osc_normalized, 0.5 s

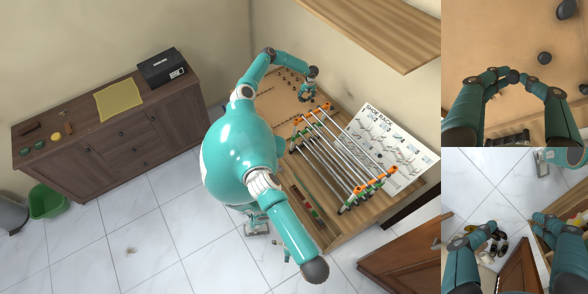R 123 -393 636, -1 2 -100, 34 94 2, 59, tips 0 -39 145, 12 37 146, -12 37 146. L 479 469 782, -4 1 -100, 97 -23 -5, 14, tips 0 15 145, 12 -15 146, -12 -16 146. Base. Camera -58 -638 2115, -4 55 -84, 98 -14 -14

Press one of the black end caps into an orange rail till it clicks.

[0.000, 0.000, 0.000, 0.000, 0.000, 0.000, 0.05, 0.000, 0.000, 0.000, 0.000, 0.000, 0.000, 0.000, 0.000, 0.000, -0.231, -0.387, 0.538, -0.004, 0.003, 0.013, 1.00, 0.000, 0.000, 0.000, 0.000, 0.000, 0.000, 0.000, 0.000, 0.000, 0.000, 0.000, 0.000]
